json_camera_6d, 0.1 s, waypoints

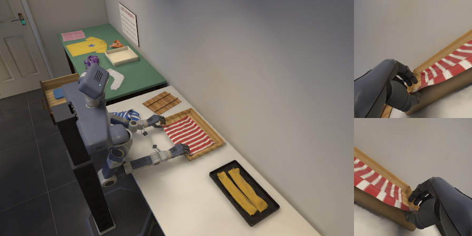R 51 225 1707, 59 33 74, 63 -75 -17, 21, tips 15 29 124, 21 65 125, 4 65 125, -13 64 121, -28 66 109. L -108 50 1905, 59 33 74, -63 75 17, 21, tips 15 -30 123, 21 -65 125, 4 -67 125, -13 -63 122, -28 -65 110. Base. Camera 2159, 0 -75 -66
{"right": {"position": [0.051, 0.225, 1.707], "rotation": [-0.502, -0.571, 0.650, 0.634, -0.754, -0.173], "gripper": 0.021, "thumb": [0.015, 0.029, 0.124], "index": [0.021, 0.065, 0.125], "middle": [0.004, 0.065, 0.125], "ring": [-0.013, 0.064, 0.121], "little": [-0.028, 0.066, 0.109]}, "left": {"position": [-0.108, 0.050, 1.905], "rotation": [0.502, 0.571, -0.649, -0.635, 0.753, 0.172], "gripper": 0.021, "thumb": [0.015, -0.030, 0.123], "index": [0.021, -0.065, 0.125], "middle": [0.004, -0.067, 0.125], "ring": [-0.013, -0.063, 0.122], "little": [-0.028, -0.065, 0.110]}, "base": [0.000, 0.000, 0.000]}

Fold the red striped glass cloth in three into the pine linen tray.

{"right": {"position": [0.047, 0.226, 1.704], "rotation": [-0.503, -0.574, 0.646, 0.638, -0.751, -0.171], "gripper": 0.017, "thumb": [0.015, 0.032, 0.123], "index": [0.021, 0.062, 0.124], "middle": [0.004, 0.063, 0.124], "ring": [-0.013, 0.059, 0.121], "little": [-0.028, 0.061, 0.109]}, "left": {"position": [-0.111, 0.051, 1.902], "rotation": [0.501, 0.573, -0.648, -0.640, 0.750, 0.167], "gripper": 0.019, "thumb": [0.015, -0.031, 0.123], "index": [0.021, -0.063, 0.124], "middle": [0.004, -0.066, 0.125], "ring": [-0.013, -0.062, 0.122], "little": [-0.028, -0.064, 0.110]}, "base": [0.000, 0.000, 0.000]}
